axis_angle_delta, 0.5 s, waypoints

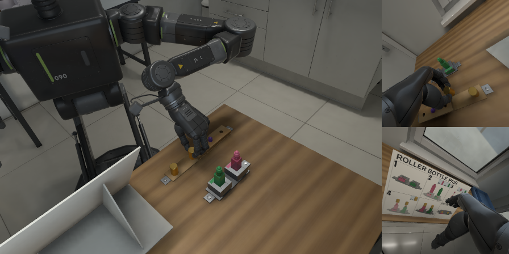R 453 -138 283, 0 0 -100, 100 0 0, 96, tips 15 -12 123, 21 106 124, 4 106 125, -13 107 122, -28 104 102. L 445 253 67, 0 0 -100, -87 -49 0, 14, tips 15 -31 124, 24 -61 125, 6 -60 125, -10 -41 57, -22 -41 51. Base. Camera 944 115 641, -70 20 -69, 35 93 -9

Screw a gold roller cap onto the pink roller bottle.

right position: 0.0 0.0 0.0
left position: 6.0 7.4 6.3; rotation: 0.00 0.01 1.00 18.2; gripper: 0.0; thumb: 0.2 -2.2 -0.7; index: -0.2 1.1 -0.4; middle: -0.1 0.9 -0.4; ring: -0.1 -0.2 -0.1; little: 0.0 -0.1 -0.1
base: 0.0 0.0 0.0
